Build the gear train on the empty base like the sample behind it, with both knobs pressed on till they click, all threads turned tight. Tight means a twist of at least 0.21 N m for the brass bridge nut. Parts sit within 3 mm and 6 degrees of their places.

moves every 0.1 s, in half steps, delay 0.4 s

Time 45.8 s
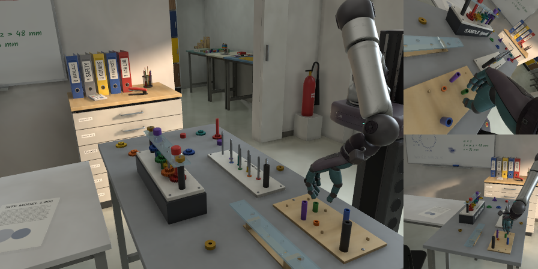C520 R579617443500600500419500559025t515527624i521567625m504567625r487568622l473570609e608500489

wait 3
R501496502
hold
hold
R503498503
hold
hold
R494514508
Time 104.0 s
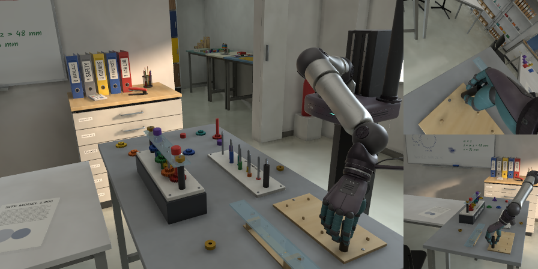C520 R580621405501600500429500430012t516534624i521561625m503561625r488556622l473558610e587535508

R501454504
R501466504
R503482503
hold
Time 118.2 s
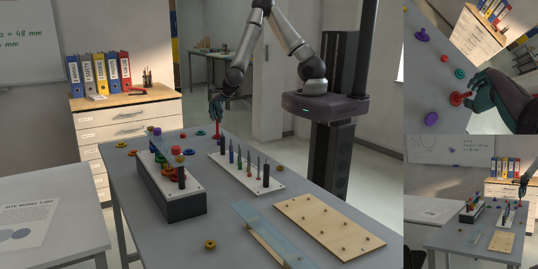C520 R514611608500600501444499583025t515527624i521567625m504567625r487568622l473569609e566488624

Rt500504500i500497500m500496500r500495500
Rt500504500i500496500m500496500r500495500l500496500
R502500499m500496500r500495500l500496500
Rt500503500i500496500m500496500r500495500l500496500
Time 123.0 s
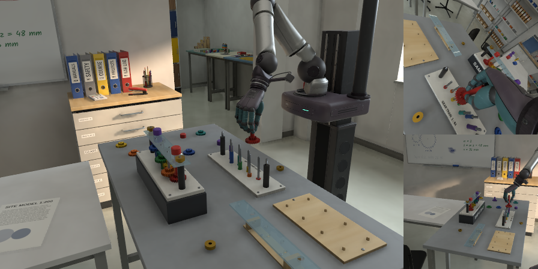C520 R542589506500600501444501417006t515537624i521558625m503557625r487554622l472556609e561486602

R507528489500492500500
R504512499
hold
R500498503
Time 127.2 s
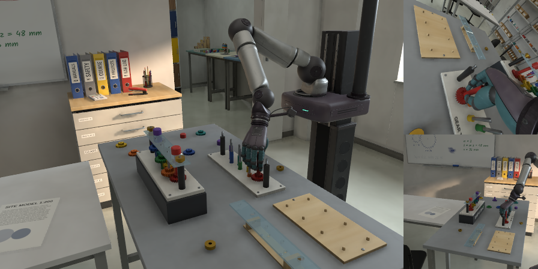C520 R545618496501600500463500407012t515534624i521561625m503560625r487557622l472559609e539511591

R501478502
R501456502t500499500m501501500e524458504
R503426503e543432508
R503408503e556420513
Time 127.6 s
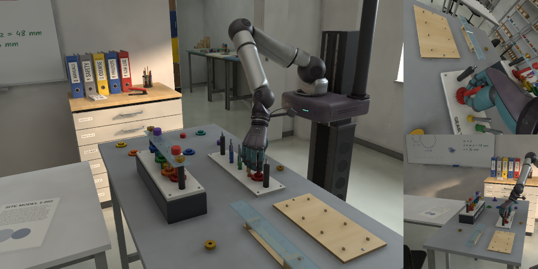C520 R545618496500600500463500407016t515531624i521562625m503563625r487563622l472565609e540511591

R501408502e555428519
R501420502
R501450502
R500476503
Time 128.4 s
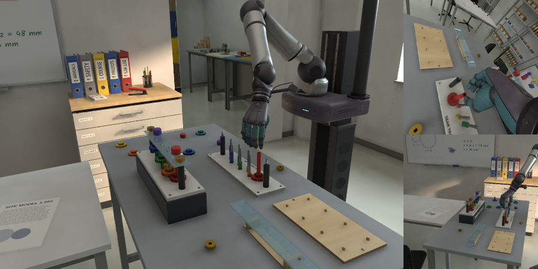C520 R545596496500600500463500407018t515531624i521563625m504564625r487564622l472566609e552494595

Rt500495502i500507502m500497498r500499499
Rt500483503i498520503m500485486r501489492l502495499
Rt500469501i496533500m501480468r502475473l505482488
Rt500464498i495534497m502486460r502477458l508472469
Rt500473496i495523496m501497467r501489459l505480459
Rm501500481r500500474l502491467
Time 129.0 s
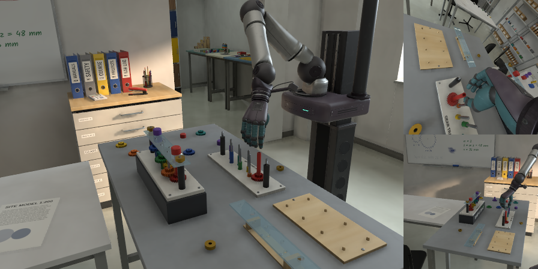C520 R545596496500600500463500407022t515527625i521567626m504562624r487564621l472566609e552494595

Ri499503499m500499492r500503489l500500480
Rm500498496r501500495l500500492
Rr501499496l500501497
Rr500500498l500500498
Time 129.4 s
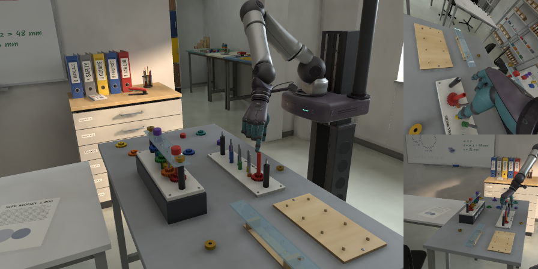C520 R545596496500600500463500407069t515491624i516604624m506545580r490539575l479538573e552494595

Rr500500498 B502492500
B507479500
B511464500
B515452500
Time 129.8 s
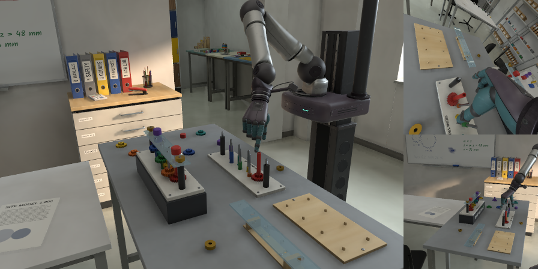C520 R545596496500600500463500407071t515488623i515606624m506543574r490540567l479539560e552494595

B517446500
B517446500
B515450500
B513459500
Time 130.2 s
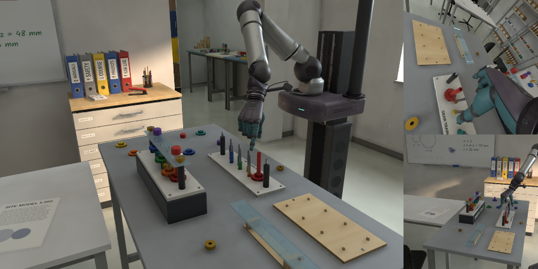C520 R538596504500600500463501407072t515488623i515606624m506543574r490540566l479539559e542494606

B509472500
B504488500
hold
hold
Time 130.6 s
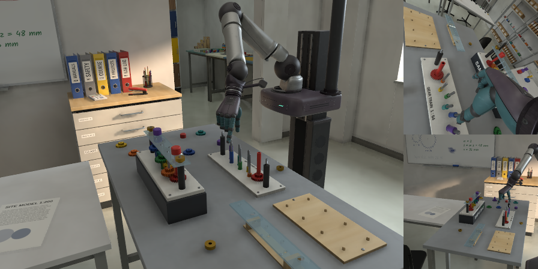C520 R521596522501600500463500407072t515488623i515606624m506543574r490540566l479539559e527494622

hold
hold
hold
hold
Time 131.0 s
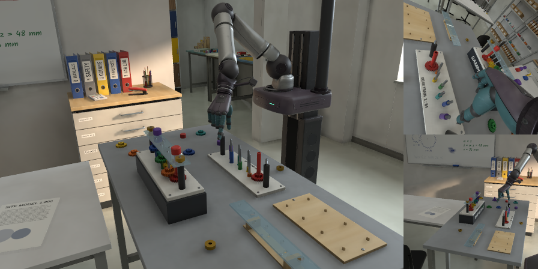C520 R518596525500600500463500407072t515488623i515606624m506543574r490540566l479539559e525494625

hold
R480504520500508500500t500506501i500497501
R453508537499516498500t500516501i500488502
R422514560499524498500t500516499
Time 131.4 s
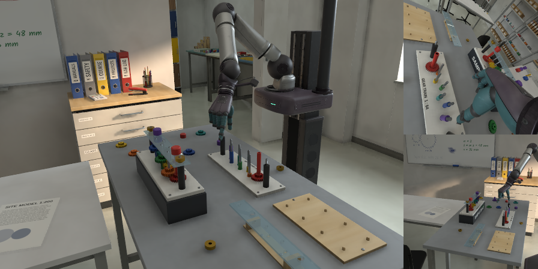C520 R518596525500600500463500407072t515488623i515606624m506543574r490540566l479539559e525494625

R403518571497530497500t500513495i500487498
R393522574497532497500t500511488i499489492
R389522573497534497500t501511484i500488485
R386522569497534497500t501510487i501489484
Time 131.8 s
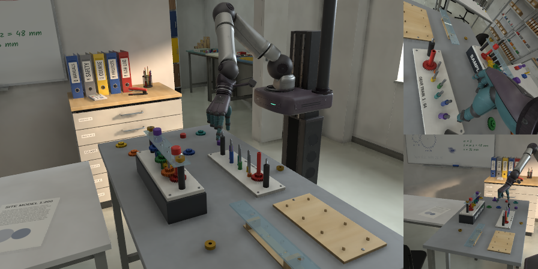C520 R513597529501600500457500410057t515498624i515598626m506543574r490540566l479539559e525494628

R383520566499536498500i502490490
R384522564499534498500i501495496
R381522561497534500500t500505499i500496499
R380522556496534498500t500502500
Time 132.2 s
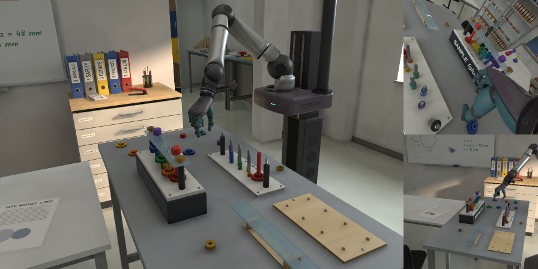C520 R494601542503600498440500420033t516514611i515581615m506543574r490540566l479539559e523497636

R377520553497536500500t500504500i500496499m500500498r500500498l500501498
R378520550497536500500t500498500i500499500m500501500r499500500l501500500
R377520546497534500500t500501499i500497499m500500499r500500499
R376522542497534500500t500498500i500499500m500500501r500500501l500500501
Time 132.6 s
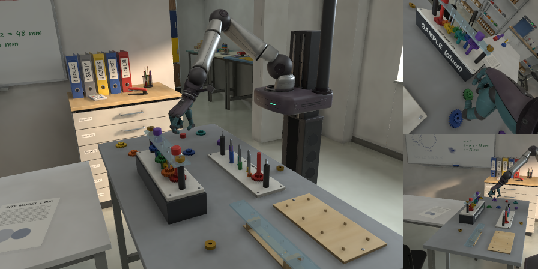C520 R472606553504600496425500434023t516520606i516574608m506543574r490540566l479539559e519502640

R376522539497534500500t500502500i500497500m500500499r500500499
R378528535497534500500i500501501m500500501r500500501
R387534530497532500500
R416542521498524501500
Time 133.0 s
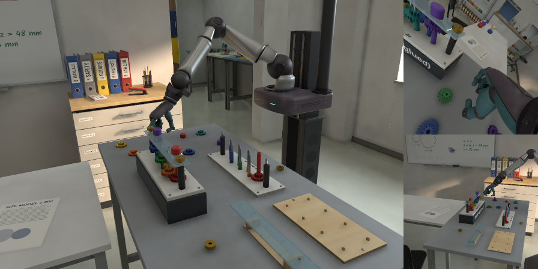C520 R450610561504600493412500452021t516521606i517571607m506544573r490540565l479539559e514512641

R448544512498514501500
R477530504
hold
R500502500
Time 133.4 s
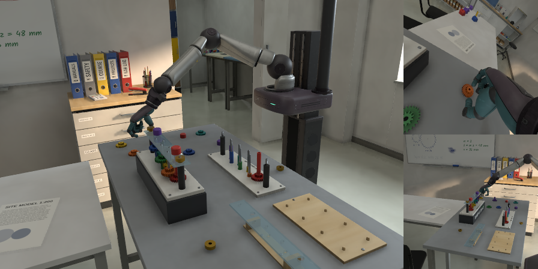C520 R428615567504599491404501471020t516522606i517571608m506543574r490540566l478539559e507524637

hold
hold
hold
hold
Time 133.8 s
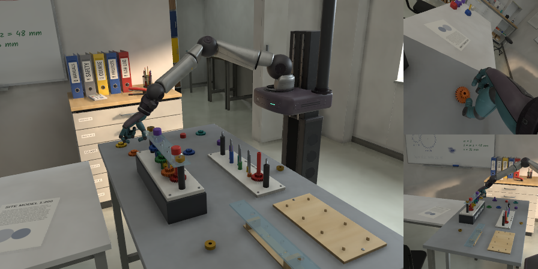C520 R423621568503599490403500475020t516522606i517571608m506543574r490540566l478539559e506528636

R504498499
hold
hold
R502498499
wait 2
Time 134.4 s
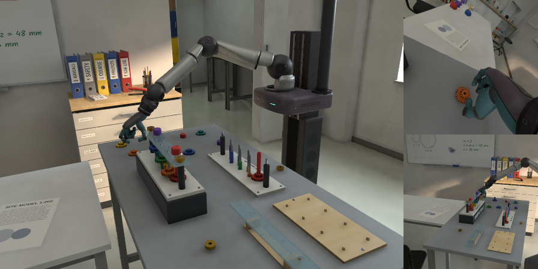C520 R423621568503599490403500475020t516522606i517571608m506543574r490540566l478539559e506528636

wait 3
R499508498500494500500
R496518498500488500500
R493534498500484500500
R494542500498486501500
R497546500
R500544500500496500500t501505500i500495500
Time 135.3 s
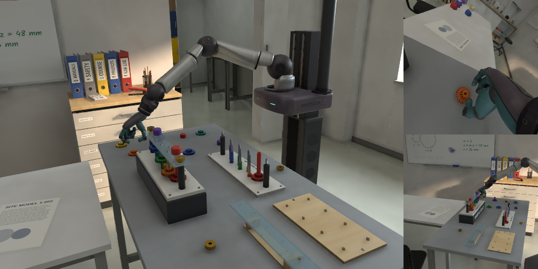C520 R423621567503599490404500473020t516522606i517571608m506543574r490540566l478539559e505530636

R502530499t501510500
R502516499t501504500i501495500
R501504502t501501500i501495500
Rt500495500i500499500
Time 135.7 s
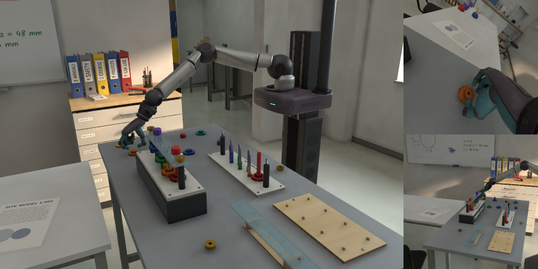C520 R422629567504599490406500466020t516523606i517571608m506543574r490540566l478539559e504538637

Rt500499499i500498499m500500499r500500499l501500499
Rt500503498i500497498m500500497r500500497l501500497
Rt500504499i500496498
R503496500t500505500i500495499m500500497r500500497
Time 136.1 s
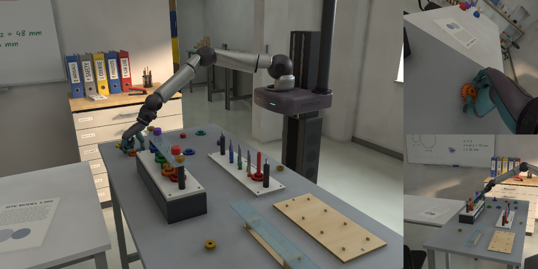C520 R422632567504599490406500465012t517527606i518566608m506543574r490540566l478539559e503539637

R503474500i501494499m500500497r500500497l501500498
R509448498t500504499m500500497l501501498
R526430491498498501500t500505498i501493498m500500497r500500497l500501498
R553428482498496501500m500500497r500500497l500500498
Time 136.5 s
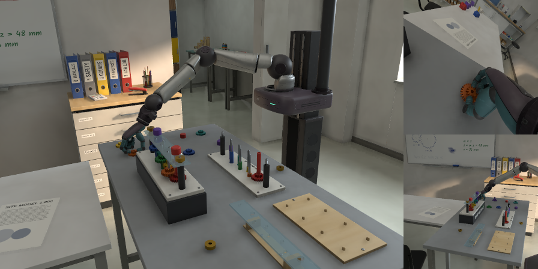C520 R422632567504599490406500466012t517527605i518565607m506543572r490540563l479539557e503539637

R584442469500494500500
R607456460500494500500m501500497r500501497l500501498
R622468453500492500500
R625472450500492500500e536412465
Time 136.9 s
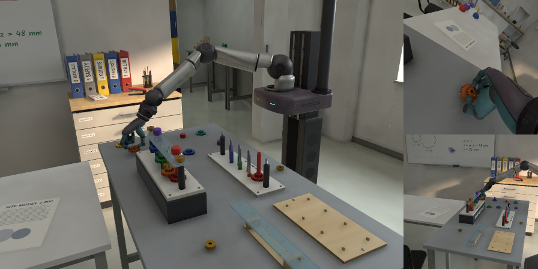C520 R424624566504599490406500465011t517528606i517565608m506544568r490540560l479540554e506531639

R624474448502492499500m500501498r499501499l500501499e535422460
R623474447500492497500
R621474443500492497500
R621474443500492500500m500501499r500501499
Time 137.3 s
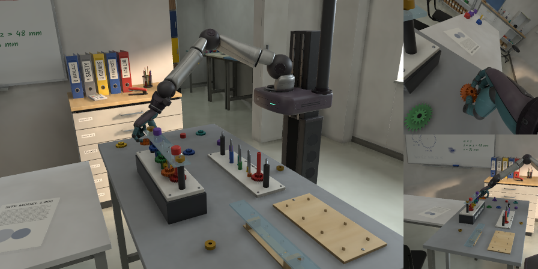C520 R443616559503599490408499461011t517528606i517565608m507544565r490541557l479541552e512514635

R619474439500492500500
R619474439500492500500e523470468
R616474436499492498500e520476468
R616474436499492498500e519478463
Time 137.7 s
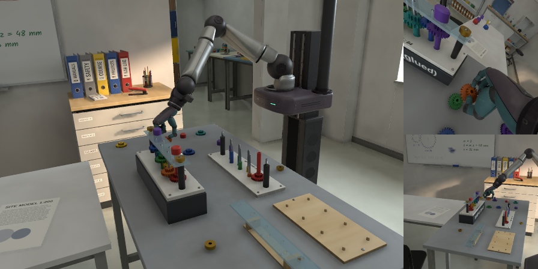C520 R464611549504599491410500457012t517528606i517565608m507545563r490542557l478542551e518503629

R615474432500492500500e518480456
R612474432500492500500e519482451
R613474429500492500500e518486446
R610474429500492500500e518490443
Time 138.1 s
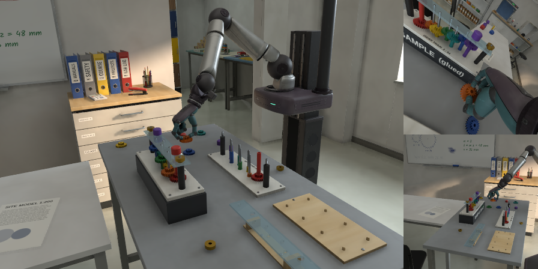C520 R486607537504599491412499452012t517528606i517565608m507545562r490542556l478542551e522497623

R610474426502492499500e517494439
R609474424502492499500
R608474423499492498500
R605478423499492498500
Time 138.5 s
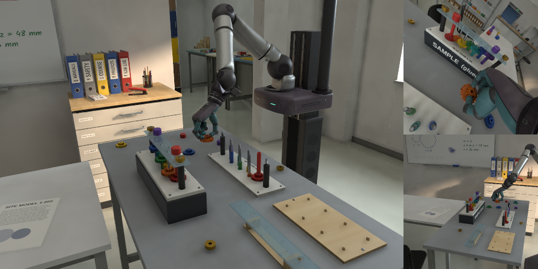C520 R506602525505599491415499448012t517528606i517565608m507545562r490542556l478542551e525494613

R591492431500494500500
R575508443500494500500
R549526465
R526534484
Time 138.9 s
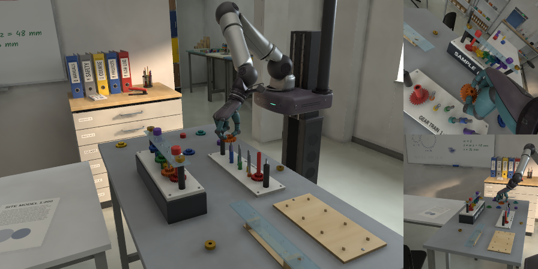C520 R525598510506599491417500444012t517528606i517565608m507545562r490542556l478542551e529494601

R510528497
hold
hold
hold
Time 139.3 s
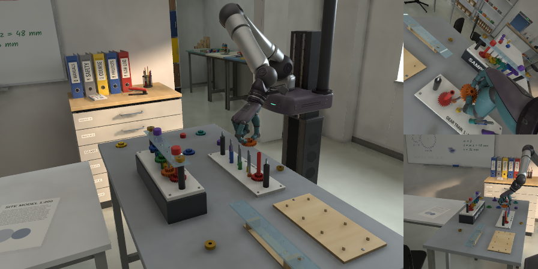C520 R538600501506599492419500441012t517528606i517565608m507545562r490542556l478542551e530498591

R500498503
hold
R498498504
hold
R498498504
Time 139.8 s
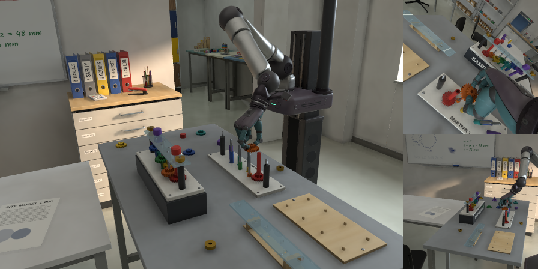C520 R538603500506599491419500441012t517528606i517565608m507545562r490542556l478542551e530499590

hold
hold
hold
hold
hold
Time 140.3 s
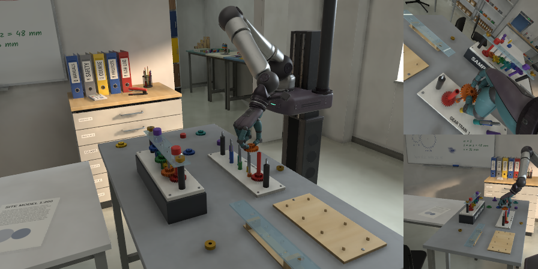C520 R538603500506599491419500441012t517528606i517565608m507545562r490542556l478542551e530499590

hold
Rt499504499i502493496r500501500
R503498503
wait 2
R501500504500498500500
R501506504500494500500e490508503
R500510506500490500500
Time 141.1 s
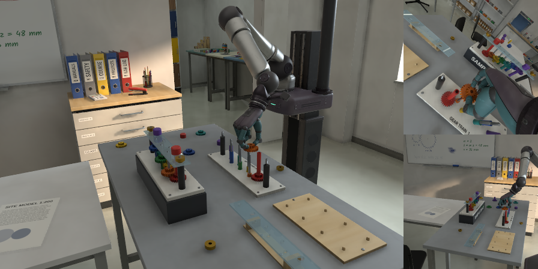C520 R538603500506599491419500441012t517528607i518565608m507545562r490543556l478542551e530499590

R500512506500490500500
R498510507498490501500
R500510506498490501500
R500512506
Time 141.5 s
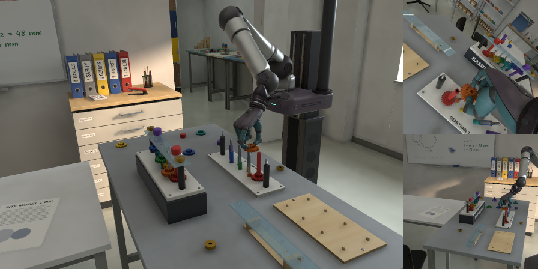C520 R538604501506599492420500439012t517528607i518565608m507545562r490543556l478542551e528500590

R500512503500496500500
R501512502
R501512502
R501512502
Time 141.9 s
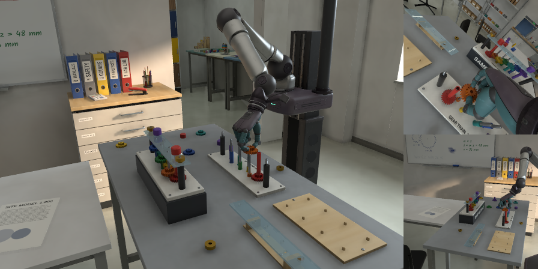C520 R538606501506599492424499435012t517528607i518565608m507545562r490543556l478542551e527501591

R503512503
R504514505
R504514505
R504514505
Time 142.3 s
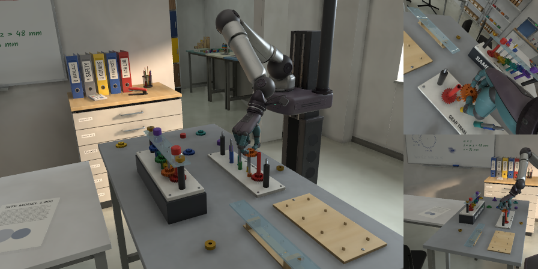C520 R537608501506599492425500434012t517528607i518565608m507545562r490543556l478542551e526502590

R503514503
R503512503
R503512503
R504512505t501504498i500493497
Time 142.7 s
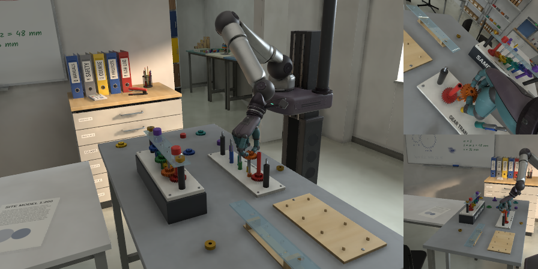C520 R537611501506599492425499434012t516528607i518565608m507545562r490543556l478542551e526504589

R504514505
R504514505
R503514503
R503512503
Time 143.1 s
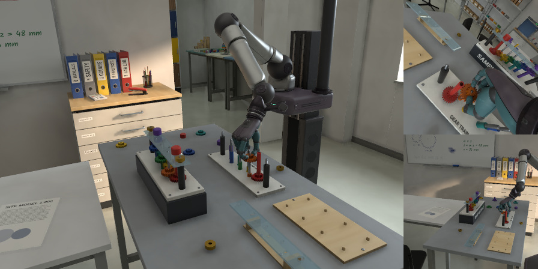C520 R537613501507599492425500434012t516528607i518565608m507545562r490543556l478542551e525505588

R503512503
R503514503
R503514503
R504514505
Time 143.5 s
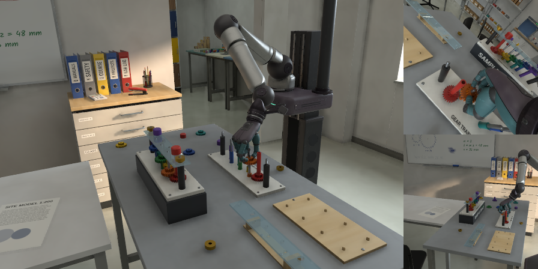C520 R537616501507599492425500434012t517528606i517565608m507545562r490543556l478542551e524507587

R504512505
R504512505
R501496502
R503492503
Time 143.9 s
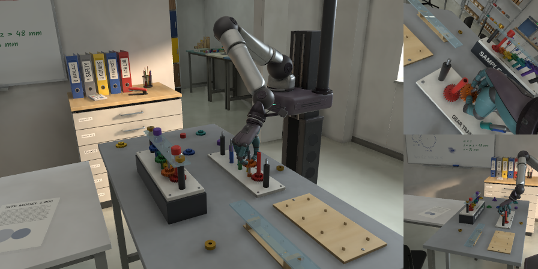C520 R537619501506599492425500434012t517528606i517565608m507545562r490543556l478542551e524509586

hold
hold
hold
hold
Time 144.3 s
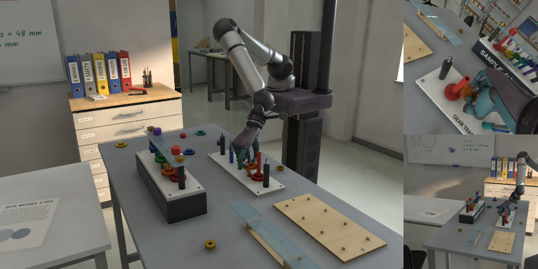C520 R537620501507599492425500434012t517528606i517565608m507545562r490543556l478542551e524509585

R503498503499500498500
R503496503492500494500
R503496503487500487500
R503500503488500489500
R503506503
R504512502
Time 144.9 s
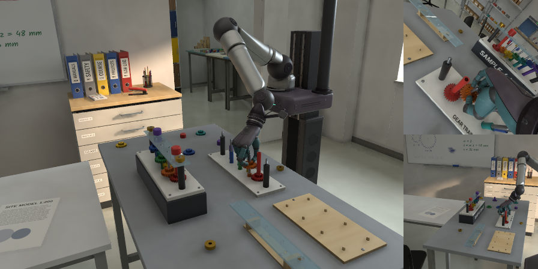C520 R537619501507599492425500434012t517528606i517565608m507545562r490543556l478542551e523509586

R504514502
R504514502
R504512502
R504514502
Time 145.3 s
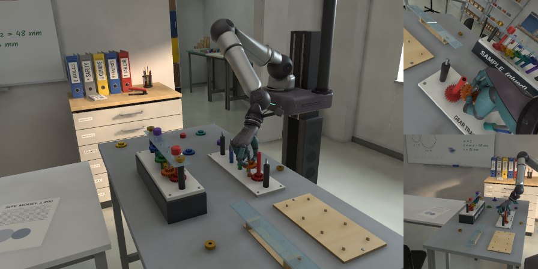C520 R537620501512598486425500434012t517528606i517565608m507545562r490543556l478542551e521511589

R503514503
R503514503
R504512502
R504512502
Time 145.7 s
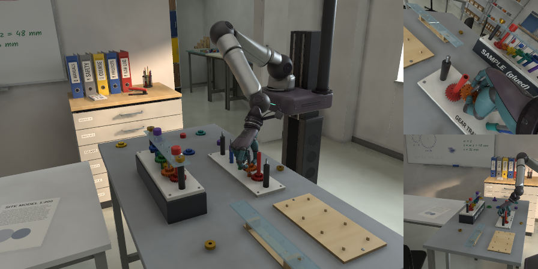C520 R537622501512598486425500434012t517528606i517565608m507545562r490543556l478542551e520513588

R504512502
hold
R503502503
hold
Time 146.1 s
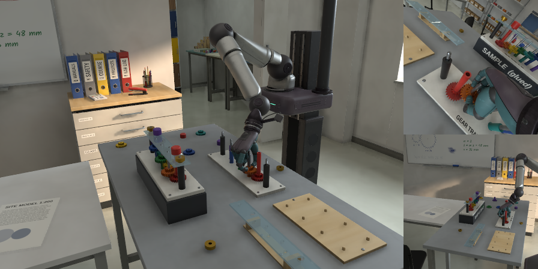C520 R537625501513598486425500434012t517528606i517565608m507545562r490543556l478542551e520515587

hold
R503496503t500502499i501496498
Rt500501500i500499500
Rt500498500i500502500
R503496503t500495500i500504500
hold
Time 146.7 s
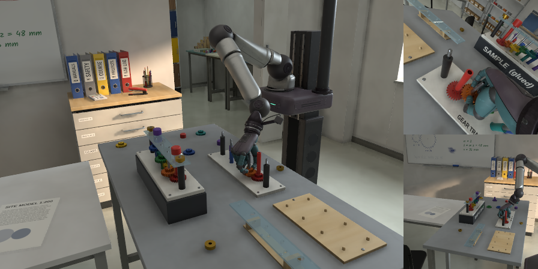C520 R538626501513598486425500434012t517528606i517565608m507545562r490543556l478542551e519516586

Ri500502500
hold
Rm500499505r500500503l500500502
Rm500499506r500500504l501498505
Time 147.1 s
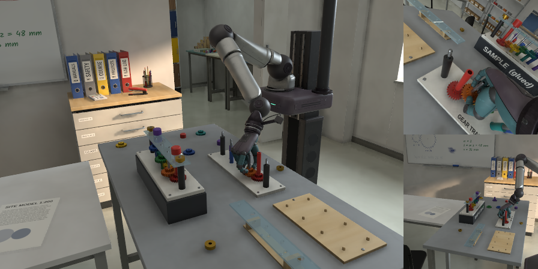C520 R538626501513598486425500434016t516526606i517569608m507545562r490543556l478542551e519516586

R498498501m500500506r500499503l500499503
R497498503m499500506r500498506l501498505
Rm499499505l500499504
R500498503m500499505r500500503
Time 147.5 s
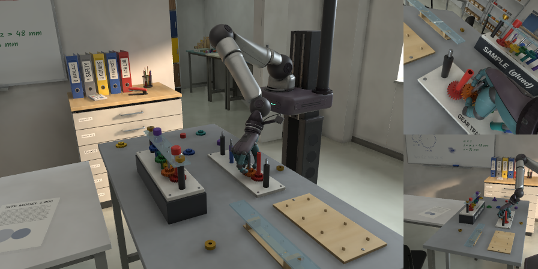C520 R538626501513598486425500434018t517524606i517570608m507545565r490543558l478542552e520515586

Rr500500502
Rl500500501
hold
R501482502r500499501
